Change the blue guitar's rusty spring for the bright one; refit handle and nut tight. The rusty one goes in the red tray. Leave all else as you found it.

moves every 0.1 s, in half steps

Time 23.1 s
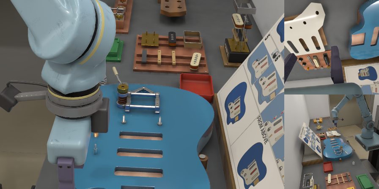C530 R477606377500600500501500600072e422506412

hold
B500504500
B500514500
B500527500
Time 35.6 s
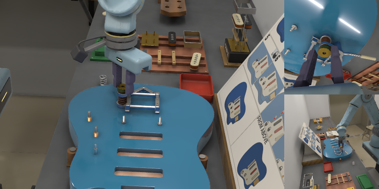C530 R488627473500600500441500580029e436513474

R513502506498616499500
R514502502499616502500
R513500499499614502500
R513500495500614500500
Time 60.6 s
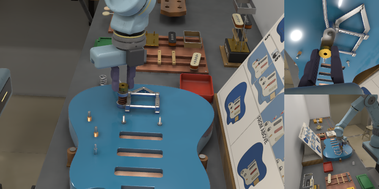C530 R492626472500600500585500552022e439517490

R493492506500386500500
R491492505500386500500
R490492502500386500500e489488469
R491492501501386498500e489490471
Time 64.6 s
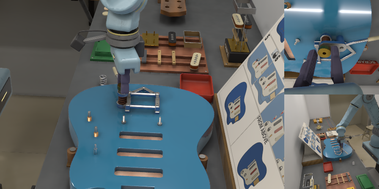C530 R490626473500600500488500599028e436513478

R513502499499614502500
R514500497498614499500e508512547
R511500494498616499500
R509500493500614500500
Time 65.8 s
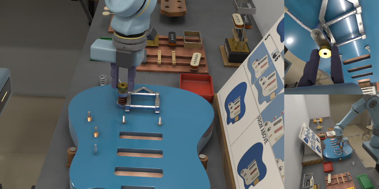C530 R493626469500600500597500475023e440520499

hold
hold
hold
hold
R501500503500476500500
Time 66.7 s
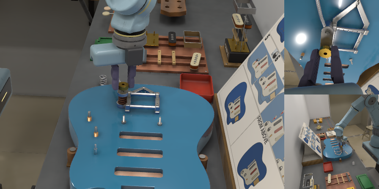C530 R492625471500600500590500543022e439517493

R494498508500386500500
R492498508502386501500
R491498505502384501500e491490466
R490498502500384500500e492490468
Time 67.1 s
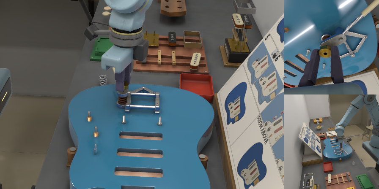C530 R491625473500600500525500597022e437515484

R488500502501386498500e493490466
R490500498501386498500e492490462
R491500496500386500500e492494462
R492500494500386500500e494496463
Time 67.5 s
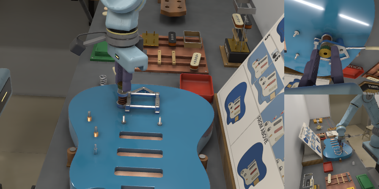C530 R488625472500600500442500582022e436513476

R492500492500386500500
R493500491501386498500
R496500489503386499500
R498500488502386501500
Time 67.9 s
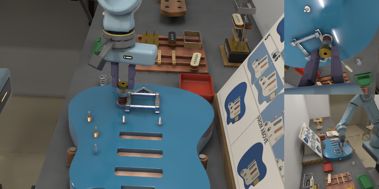C530 R487625470500600500400500508022e435512467

R500500489500388500500
R502500490500386500500
R505500489502390501500
R506500492502408501500
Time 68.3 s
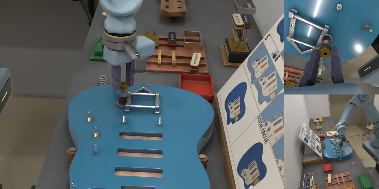C530 R488625468500600500427500432022e435513459

R504500495501436498500
R503500499501466498500
R500500500500488500500
hold
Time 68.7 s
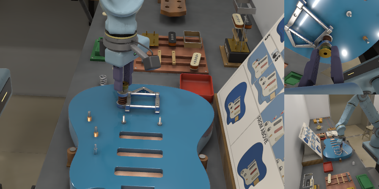C530 R488625468500600500444500417022e435514456

hold
R502488505500504500500
R504478517500508500500
R507480544500518500500
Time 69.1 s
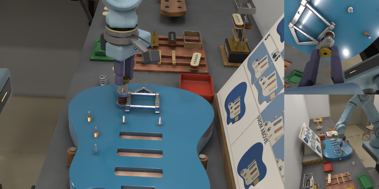C530 R489622470500600500440500420022e434513457

R508490571500530500500
R511496585500536500500
R513500586500536500500e519506558
R513508586500536500500
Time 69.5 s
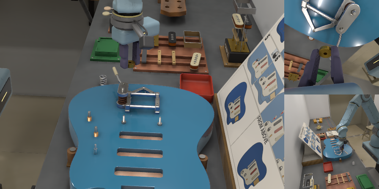C530 R491622489500600500421500438022e437513467

R512514588500536500500
R513526586500536500500
R515540582500536500500
R511566570500530500500
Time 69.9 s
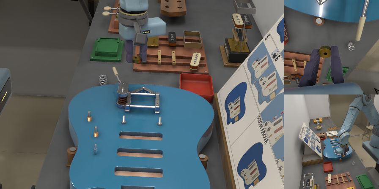C530 R494629507500600500408500462022e443518480

R506584551500522500500
R504584526
R501574509
R498552499
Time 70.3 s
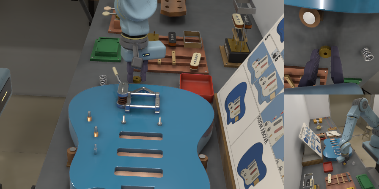C530 R495646512500600500405500468022e454528488

R500530500
R500512500
hold
hold
R500504500500502500510
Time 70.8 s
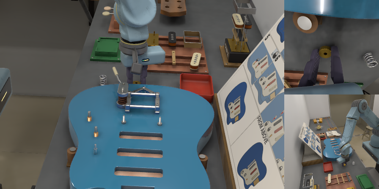C530 R495648512500600500405500468022e456530489

R500504500500502500509
hold
hold
hold
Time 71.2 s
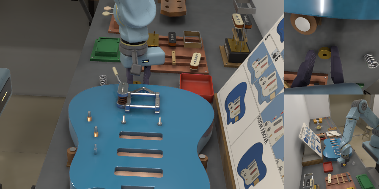C530 R495649512500600500405500469032e456530489

hold
R498484499
R495464496
R495436491
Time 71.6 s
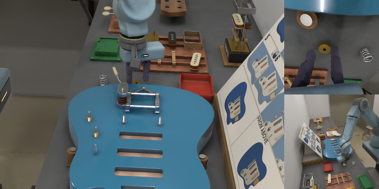C530 R494643512500600500405500469032e454528488

R496414483499502502500
R490416457499508502500
R484428430500514500497
R480450411500518500497
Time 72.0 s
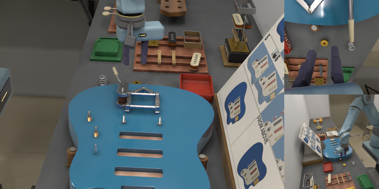C530 R492626500500600500403500476028e442517480

R479470402500520500500
R480488400500520500500
R480494404500520500500
R482498425499516502500
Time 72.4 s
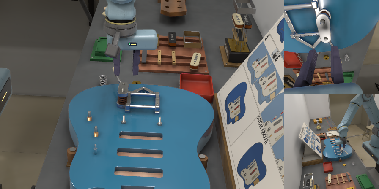C530 R487623479500600500400500491029e435512469

R488500451499510502500
R497502477
hold
R500500500
hold
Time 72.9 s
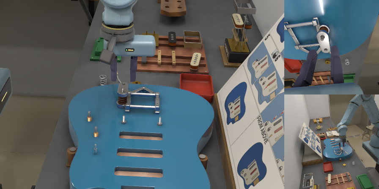C530 R486623475500600500400500494029e434511467

R499502502500502500500
R501512503500508500500
R503522503500514500500
R503528503500512500500
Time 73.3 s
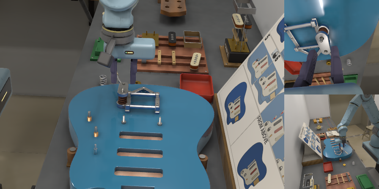C530 R486626475500600500400500500029e435512467

R502526501500506500500
R503516499
R504506500
hold
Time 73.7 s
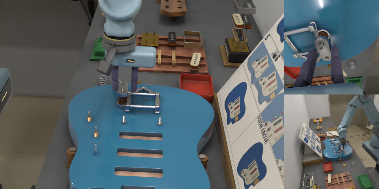C530 R487630475500600500400500502029e439514467

hold
R500500500500500500484
hold
hold
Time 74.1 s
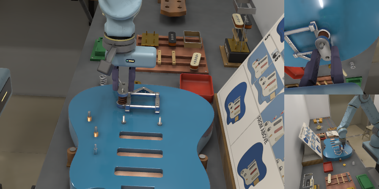C530 R487630475500600500400500502022e439514467

hold
hold
hold
hold
hold
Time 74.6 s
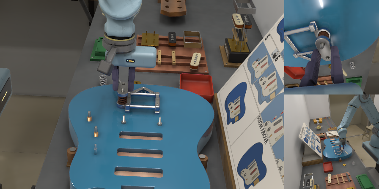C530 R487630475500600500400500502021e439514467

R500482500
R498464504
R486460518
R473470536500498500500
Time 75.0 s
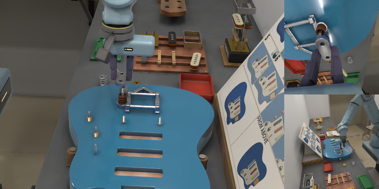C530 R485623478500600500400500502021e434511468

R457484560498494499500
R443502578500492500500
R438522584500492500500e485496546
R440540579500494500500e502504551
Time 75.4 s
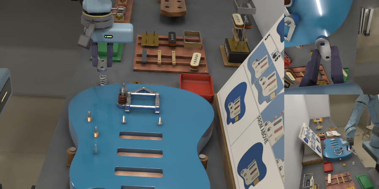C530 R473625494500600500400500497021e428509476

R453566564500496500500e531520548
R468584543500496500500e556536548
R483588523e563544545
R492578508e560546537
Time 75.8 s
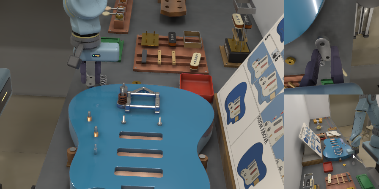C530 R467643503500600500400500494021e438515487

R498554499e542534525
R498530499e524520515
R500512500e508508506
Re502504501
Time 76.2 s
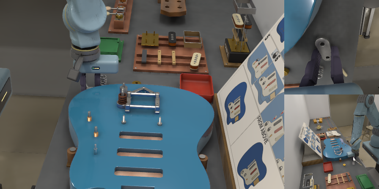C530 R467649502500600500400500494021e444521490

hold
hold
R500502500500500500510
R500502500500500500508
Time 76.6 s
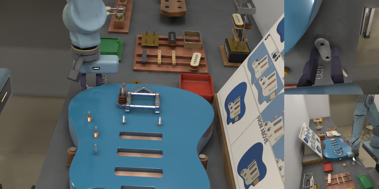C530 R467649502500600500400500494027e444521490

hold
R503500499
hold
hold
hold
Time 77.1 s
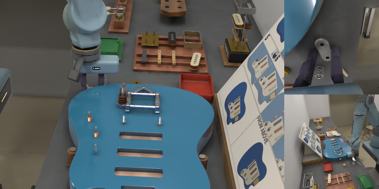C530 R467649502500600500400500494029e444521490

R497484501
R496464498
R499434493
R508414486
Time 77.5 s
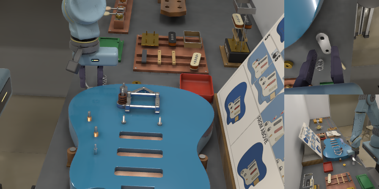C530 R467641502500600500400500494029e438516486

R522412464500504500500
R538430442502506501497
R550452424502506501500
R554470415500506500500
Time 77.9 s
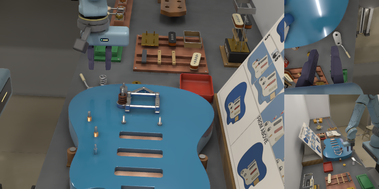C530 R474625490500600500400500498026e429509474

R555484413499506502500e515506465
R554494416500506500500
R541500435500504500500
R528500455500504500500
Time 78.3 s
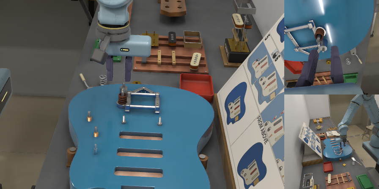C530 R485623473500600500400500502026e432511467

R513500480
hold
R500500500
hold
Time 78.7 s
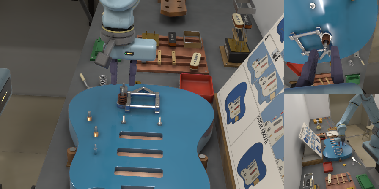C530 R487623470500600500400500503026e433511465

R500504500
R499518502
R502532501
R502540501
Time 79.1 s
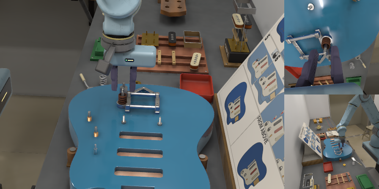C530 R487628470500600500400500503026e436513465

R500538500
R502524501
R504508500
hold
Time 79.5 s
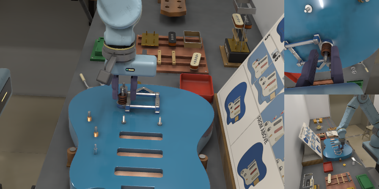C530 R488632470500600500400500503026e440515465

hold
R500498500500500500486
hold
hold
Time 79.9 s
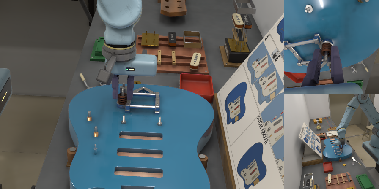C530 R487632470500600500400500503018e440515465

hold
hold
R500500500500500500492
hold
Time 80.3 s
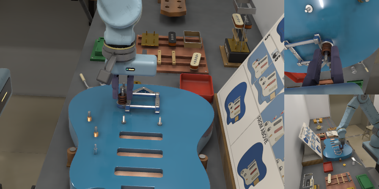C530 R488632470500600500400500503018e440515465

hold
R500484500
R500466500
R500450500
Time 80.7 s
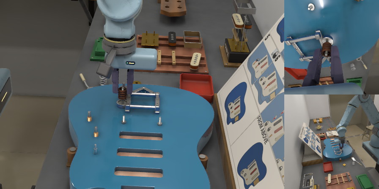C530 R487627470500600500400500503018e437514465

R506446502
R521458518
R540472534
R560488552
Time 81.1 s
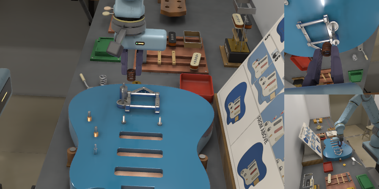C530 R494619475500600500400500503018e434512467

R574498565
R579502569
R581502570
R579504569
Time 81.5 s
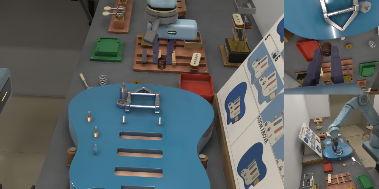C530 R511619491500600500400500503018e446519473

R579508569
R576520566
R573534564
R562554553
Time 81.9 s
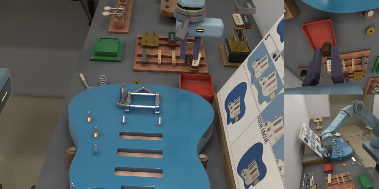C530 R527624505500600500400500503018e459532482

R548568540
R528564525
R509546508
R500522500
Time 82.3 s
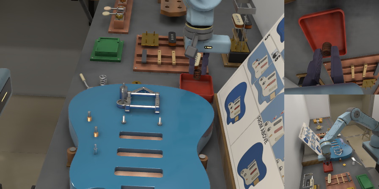C530 R532636509500600500400500503018e467543486

hold
hold
hold
R500510500
R500522500
